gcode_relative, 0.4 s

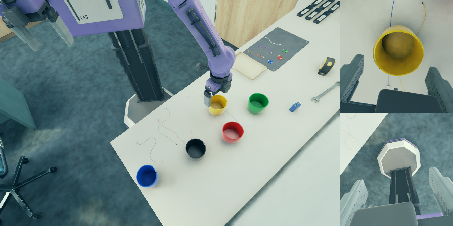R 410 -33 448, 0 0 -100, 0 -100 0, 94. L 394 452 90, 0 0 -100, 62 -78 0, 94. Camera 837 334 735, -50 -11 -86, 1 99 -13

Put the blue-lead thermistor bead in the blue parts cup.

T2 G91 G1 X-0.3 Y-0.1 Z-16.2
